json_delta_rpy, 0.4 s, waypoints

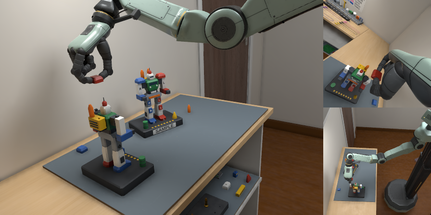R 745 290 292, 1 2 -100, 6 100 2, 13, tips 23 34 129, 24 77 131, 8 53 76, -13 51 67. Base. Camera 137 724 476, 61 -71 -36, -78 -62 -8

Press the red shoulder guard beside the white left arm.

{"arm": {"position": {"x": 5.0, "y": 17.3, "z": -2.3}, "rotation": {"roll": 0.4, "pitch": -0.3, "yaw": -0.3}, "grip": 0.00, "thumb": {"thumb_x": 0.9, "thumb_y": 11.3, "thumb_z": -4.6}, "index": {"index_x": 1.8, "index_y": -12.2, "index_z": -5.5}, "middle": {"middle_x": 0.0, "middle_y": 0.0, "middle_z": -0.1}, "ring": {"ring_x": 0.0, "ring_y": 0.0, "ring_z": -0.1}}, "base": {"forward": -0.2, "left": 0.0, "turn_left": 0.0}}
